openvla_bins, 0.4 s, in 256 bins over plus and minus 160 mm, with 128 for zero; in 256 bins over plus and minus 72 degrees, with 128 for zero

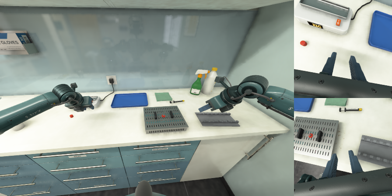R 291 53 499, -24 43 87, 89 -26 37, 30. L -356 60 596, -8 38 92, 99 -9 12, 34. Base. Head -1 34. Camera 469, 0 -83 -55

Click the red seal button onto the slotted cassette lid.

128 128 128 128 128 128 69 44 133 139 128 127 127 80 128 128 128 128 128
